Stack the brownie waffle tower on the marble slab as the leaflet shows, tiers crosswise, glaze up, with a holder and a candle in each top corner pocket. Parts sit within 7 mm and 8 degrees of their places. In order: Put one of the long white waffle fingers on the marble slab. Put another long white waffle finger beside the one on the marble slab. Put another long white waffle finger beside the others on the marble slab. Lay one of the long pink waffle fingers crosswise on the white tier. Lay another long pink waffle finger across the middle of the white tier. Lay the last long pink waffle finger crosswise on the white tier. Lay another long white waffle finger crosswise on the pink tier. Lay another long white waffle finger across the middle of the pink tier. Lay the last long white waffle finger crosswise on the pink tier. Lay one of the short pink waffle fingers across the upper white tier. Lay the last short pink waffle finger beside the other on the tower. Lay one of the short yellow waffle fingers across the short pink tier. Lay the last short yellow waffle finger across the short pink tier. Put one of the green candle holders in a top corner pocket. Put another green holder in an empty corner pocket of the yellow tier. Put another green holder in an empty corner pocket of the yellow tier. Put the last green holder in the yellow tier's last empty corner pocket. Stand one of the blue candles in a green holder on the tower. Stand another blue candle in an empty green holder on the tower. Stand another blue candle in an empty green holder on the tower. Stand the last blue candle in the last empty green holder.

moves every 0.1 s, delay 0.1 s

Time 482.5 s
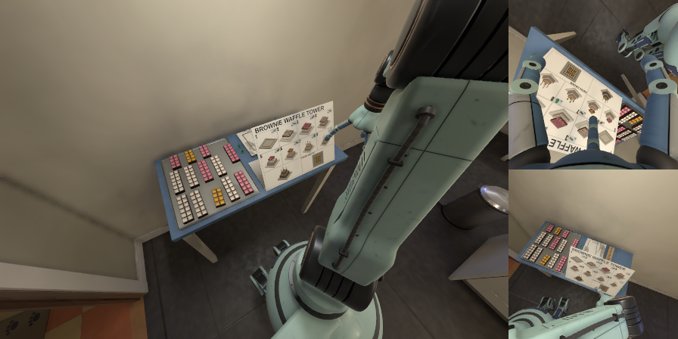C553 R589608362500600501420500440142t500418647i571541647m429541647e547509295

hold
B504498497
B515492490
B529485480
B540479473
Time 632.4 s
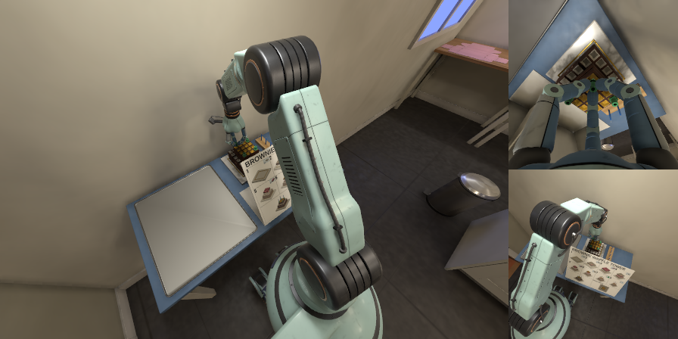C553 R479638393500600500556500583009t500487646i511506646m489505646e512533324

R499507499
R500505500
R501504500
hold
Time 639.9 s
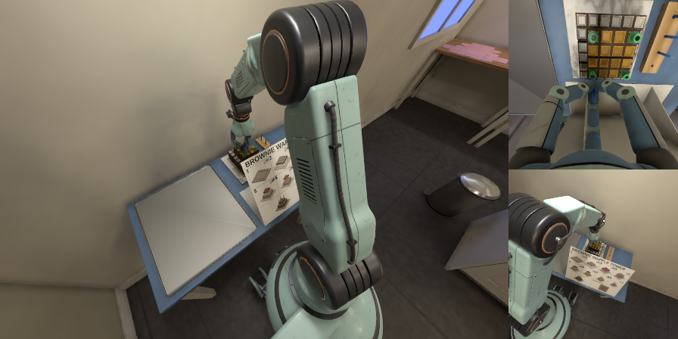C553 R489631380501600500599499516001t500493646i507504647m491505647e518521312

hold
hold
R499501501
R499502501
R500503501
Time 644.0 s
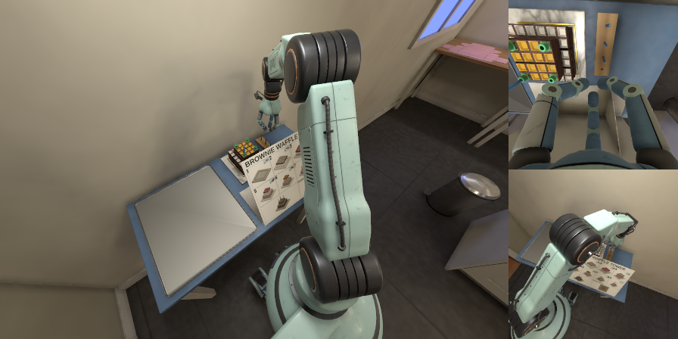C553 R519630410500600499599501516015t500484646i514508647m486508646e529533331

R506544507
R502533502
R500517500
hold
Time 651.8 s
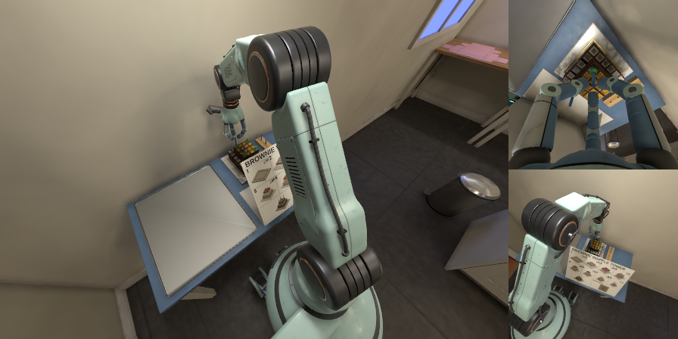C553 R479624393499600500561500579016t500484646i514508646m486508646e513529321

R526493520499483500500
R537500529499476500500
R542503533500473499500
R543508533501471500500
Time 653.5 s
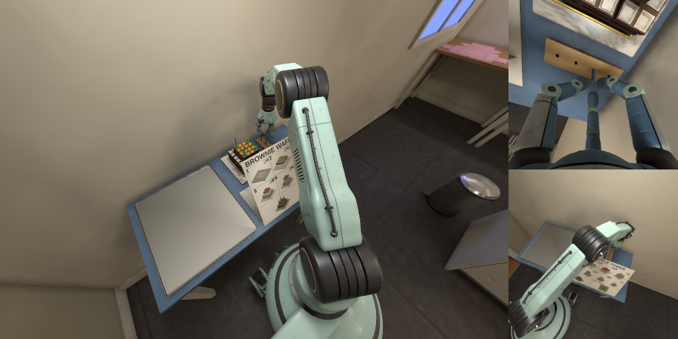C553 R517649422500600499450501587016t500484646i514508646m486508646e527551344

R500517499
R500521500
R499521500501500500500
R499518500
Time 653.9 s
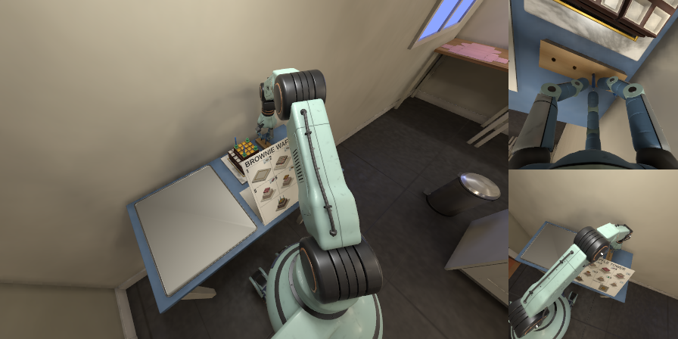C553 R517656422500600499451501587016t500484646i514508646m486508646e526554345

R500513500
R500508500
R500504500
hold
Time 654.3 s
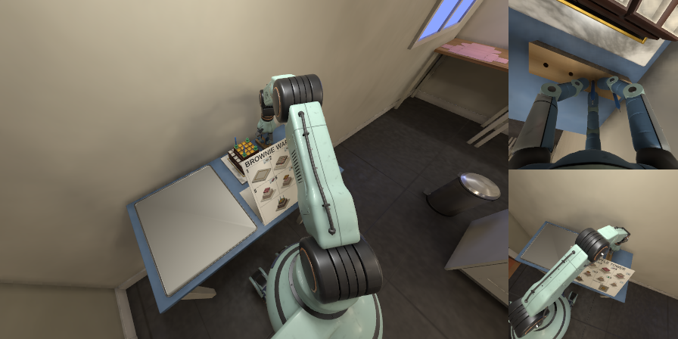C553 R517663422500600500451500587016t500484646i514508646m486508646e526556347

Rt500504500i496498500m503498500
hold
Rt500504500i496498500m504498500
Rt500504500i496498500m504498500
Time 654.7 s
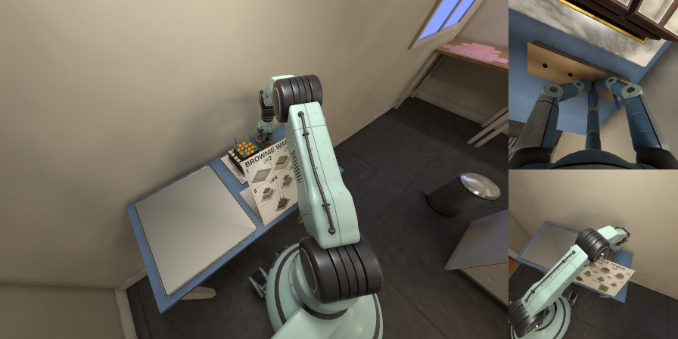C553 R517663422500600500451500587011t500487646i512507647m488507646e526557347

Rt500504500i496498500m504498500
Rt500504500i496498500m504498500
Rt500501500i499499500m501500500
Rt500503498i495497497m504498497
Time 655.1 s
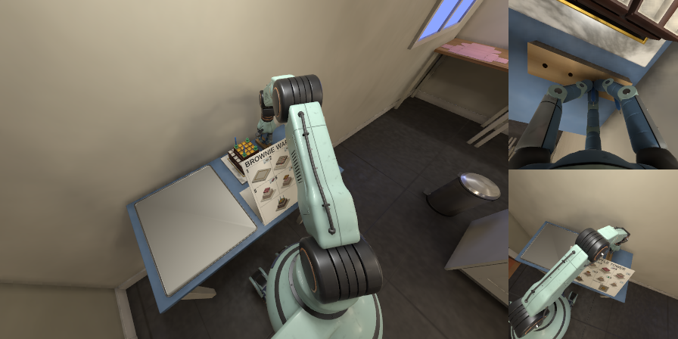C553 R517663422500600500451500587004t500490647i508505647m491505647e526557347

Rt500506496i491495494m508495494
Rm508495495
hold
Ri493496496
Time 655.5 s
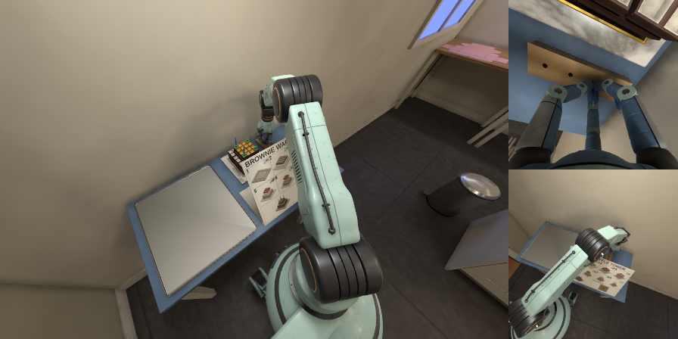C553 R517663422500600500451500587001t500491646i507504646m492504646e526557347

Rm507496496
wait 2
R500488500
R500474500
R499460498
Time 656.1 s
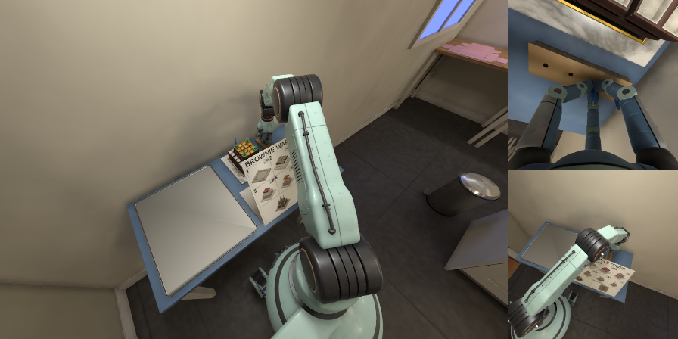C553 R517661421500600500451500587001t500491646i507504646m492504646e526556346

R498450495500499500500
R495448489
R492451481499499500500
R486462470499499500500
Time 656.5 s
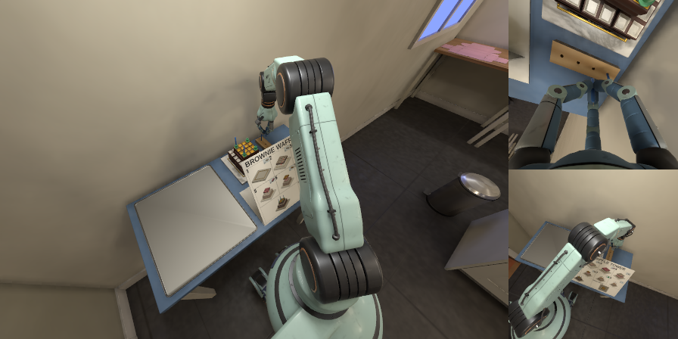C553 R515641419500600501450499586001t500491646i507504646m492504646e526544339

R481475460499499500500
R479487453499498500500
R479497452
R483504462
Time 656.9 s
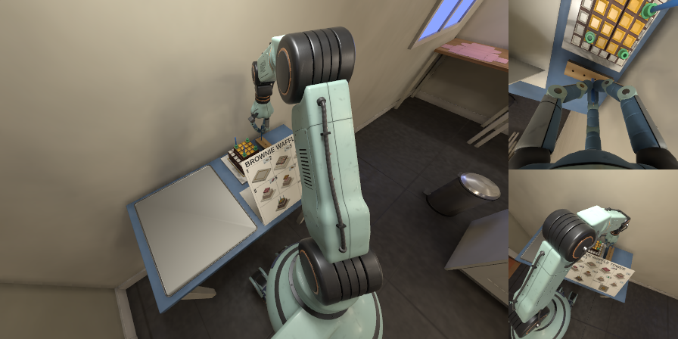C553 R508629402500600500448500585001t500491646i507504646m492504646e524529325

R488507475
R494505488
R498502496
hold
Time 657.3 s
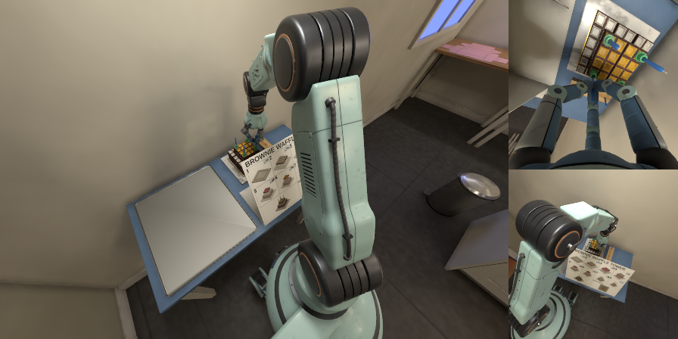C553 R502630390500600500448500585001t500491646i507504646m492504646e523524318

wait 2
R500500501
R499501501
R499503501
R499503500
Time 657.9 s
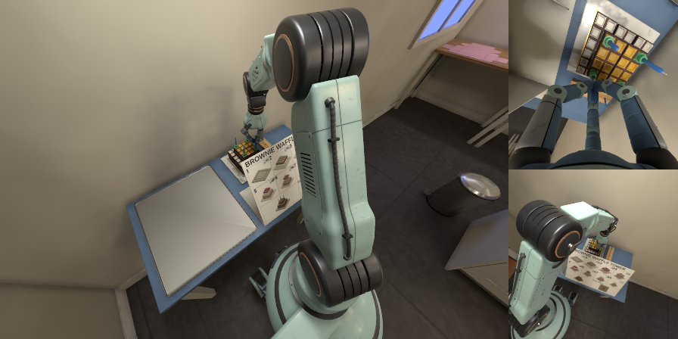C553 R502631390500600500448500585001t500491646i507504646m492504646e522524318

R500504500
R500504500
R500505500
R500506500
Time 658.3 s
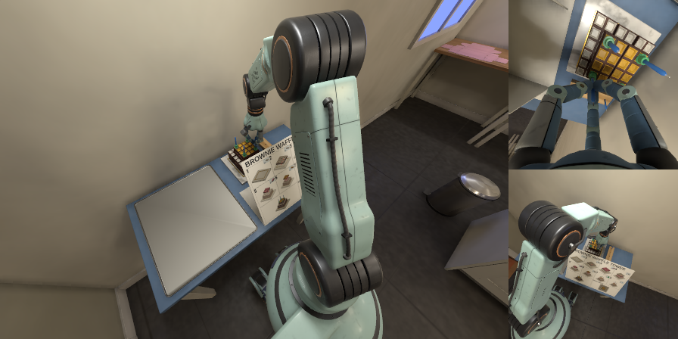C553 R502632390500600500448501585001t500491646i507504646m492504646e522524319

R500506500
R500505500501499501500
R500504500
R501502500500500500500
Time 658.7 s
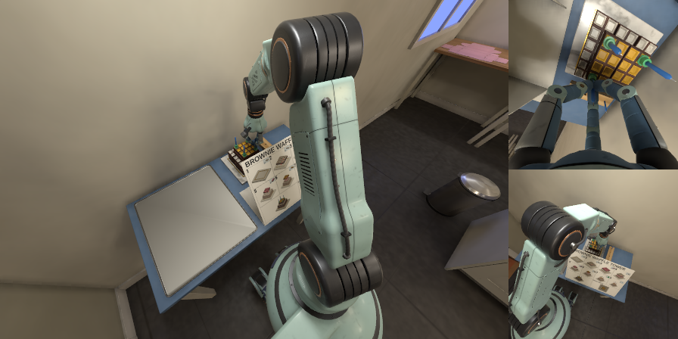C553 R502635390500600500447500585001t500491646i507504646m492504646e522525320

hold
hold
hold
Rt500505498i494496496m506496497
Rt500502499i497498498m503498498
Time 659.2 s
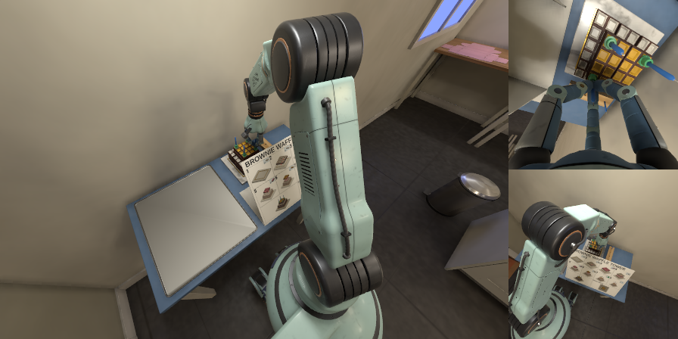C553 R502635390500600500447500585001t500491646i507504646m492504646e522525320

Rt500499500i501500500m499500500
Rt500497500i502501500m498501500
Rt500496500i504502500m496502500
Rt500496500i503502500m496502500
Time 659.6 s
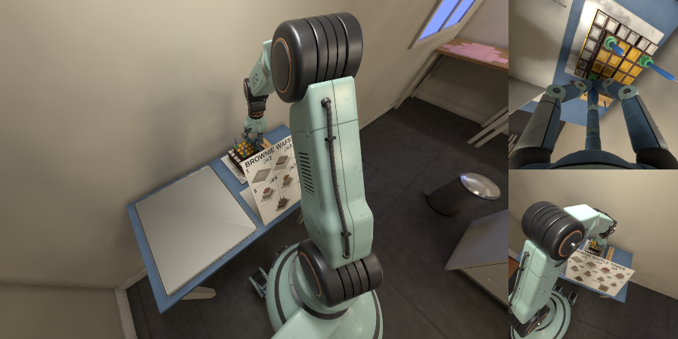C553 R502635390500600500447500585006t500489646i509505646m490505646e522525320

Ri504503500m497502500
Rt500498500
hold
hold
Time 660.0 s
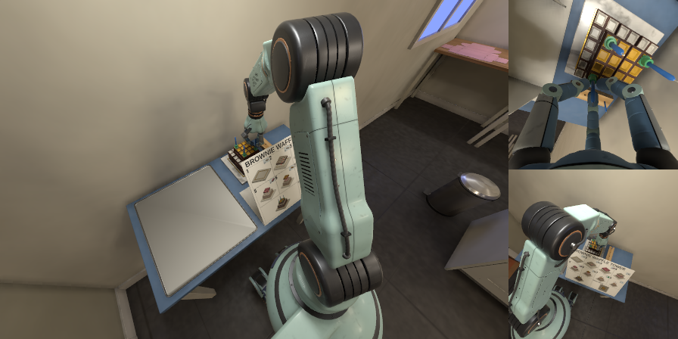C553 R502635390500600500447500585014t500485646i513507646m487507646e522525320

hold
R500488500m499501501
R500476500
R500467499t500499500
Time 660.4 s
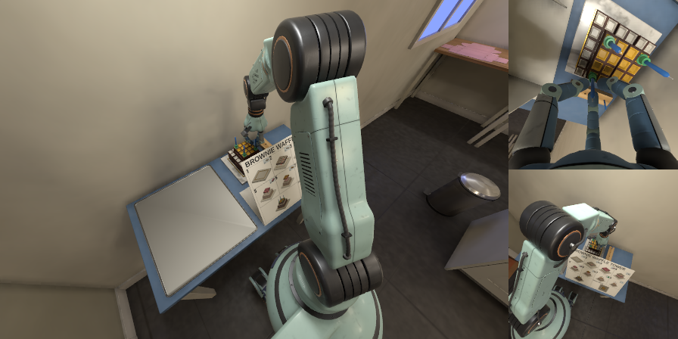C553 R502632390500600500447500585015t500485646i513508646m487507646e522525319

R500466503
R504477518
R508494534500500500500
R511508546501501501500
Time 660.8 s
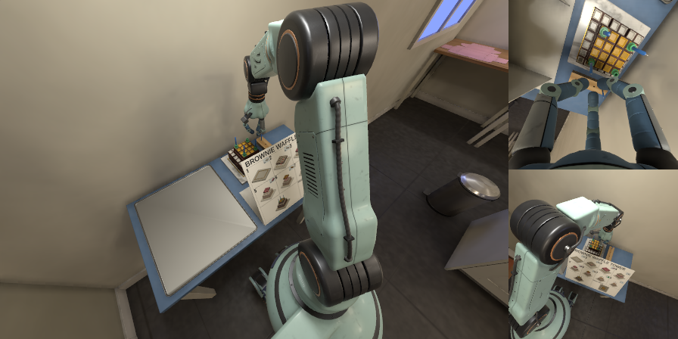C553 R503620396500600500447499585016t500484646i513508646m486508647e524522317

R512517552
R512526551
R511533548502500500500
R510542541503500501500
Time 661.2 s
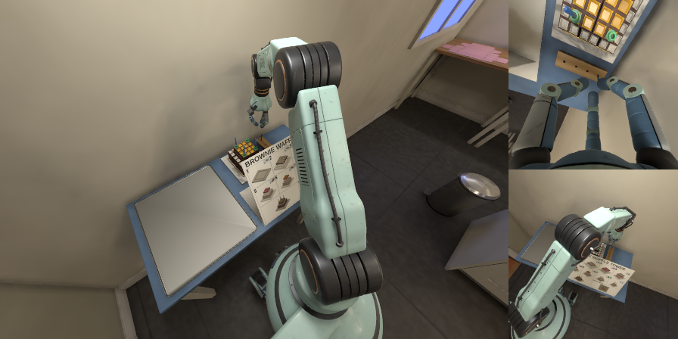C553 R508629417499600501448499585016t500484646i513508646m486508647e524537333

R507546531
R505542519
R502532509502500500500
R500517502
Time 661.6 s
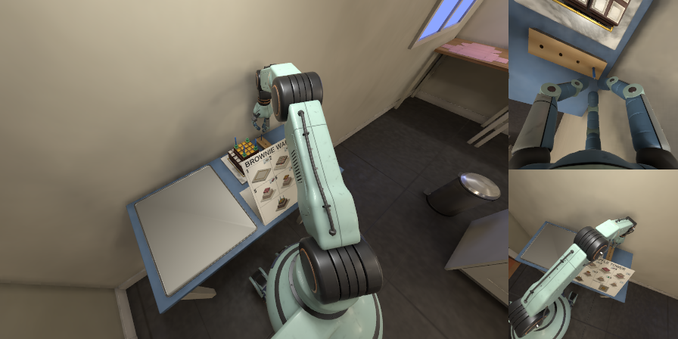C553 R511647429498600502448497585016t500484646i513508646m486508647e525555345

R500506500
hold
hold
R499505501
R498511501
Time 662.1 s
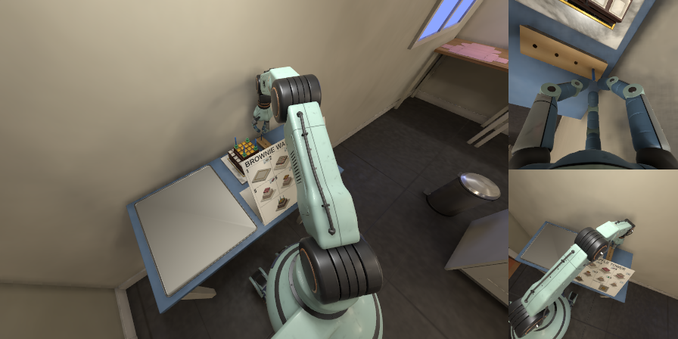C553 R511650429498600504448496585016t500484646i513508646m486508647e525556346

R499517501
R500520501
R500521500
R500519500
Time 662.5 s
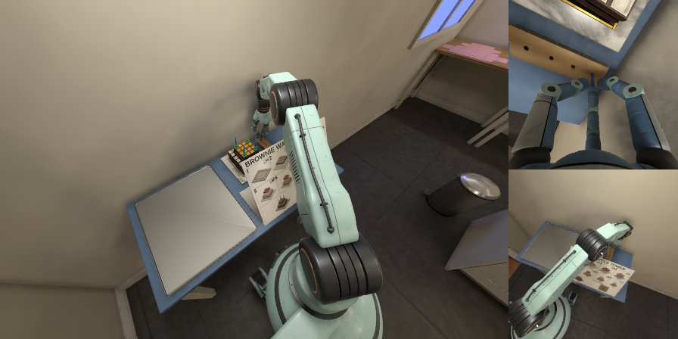C553 R511656430498600504448496585016t500484646i513508646m486508647e525560348

R500513500
R500508500
R500504500
hold
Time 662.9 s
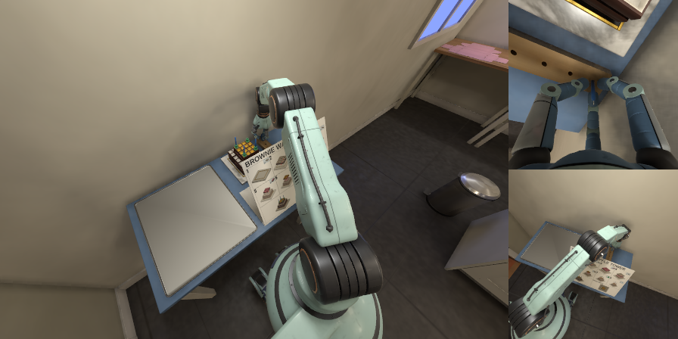C553 R511663430498600504448496585016t500484646i513508646m486508647e524563349

hold
Rt500504501i496498501m505497500
hold
Rt500505500i496497500m505497500
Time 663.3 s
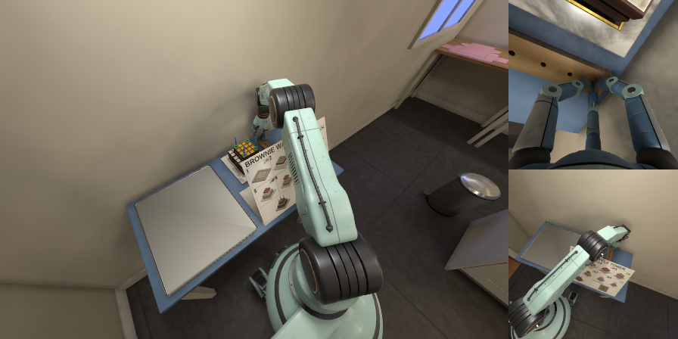C553 R511663430498600504448496585012t500486647i512507647m488507647e524563349

Rt500506499i495496499m505497499
Rt500506500i495497500m505497500
Rt500503500i497499500m505497500
Rt500502498i496498497m504498497
